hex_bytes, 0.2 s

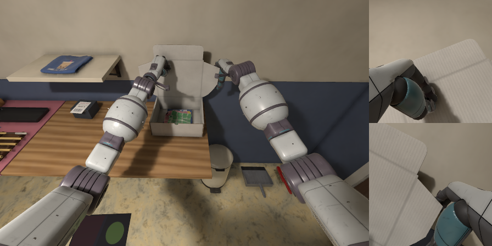R 188 453 859, -14 86 49, -1 -50 87, 100, tips 21 -2 153, 29 119 154, 6 118 155. L -94 411 877, 28 55 79, -1 82 -57, 0, tips 20 -51 152, 31 -65 155, 6 -63 154. Base. Head 0 43. Camera 1504, 0 68 73, 100 0 0

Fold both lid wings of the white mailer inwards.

80C7AB7CD80E80880B299800800800800800800800800800800800800800800800FFF800800800800800800800800800800800800800800
